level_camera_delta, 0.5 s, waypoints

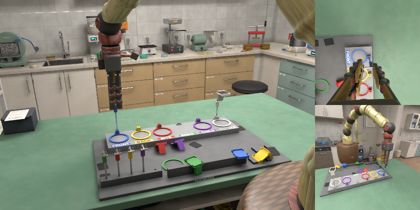R -165 316 932, -2 100 5, -27 -5 96, 26. Base. Camera 483, -1 34 94, 100 3 0

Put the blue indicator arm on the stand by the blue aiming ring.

R500506500500500500493 B500500500
